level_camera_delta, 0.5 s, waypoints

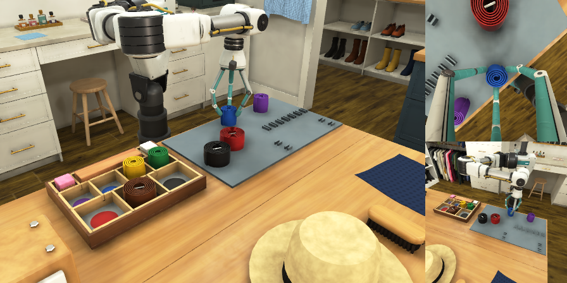R 50 489 1064, -5 100 -8, -84 0 55, 49, tips 0 -31 198, 26 16 199, -27 15 199. Base. Camera 543, 0 49 87, 100 1 0

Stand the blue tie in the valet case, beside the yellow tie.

R488427486500500500484t500508498i488492497m510494497 B500500500
